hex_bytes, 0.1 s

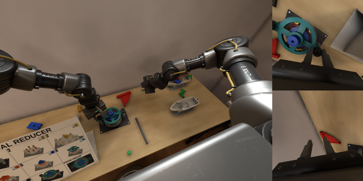R 46 558 528, -37 77 52, 12 60 -79, 37. L -224 603 312, 0 100 -1, -77 0 -64, 28. Base. Camera 712, 0 75 66, 100 0 0

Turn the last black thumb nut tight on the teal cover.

800800800800800800AA48018008008057E257D9B1800800800
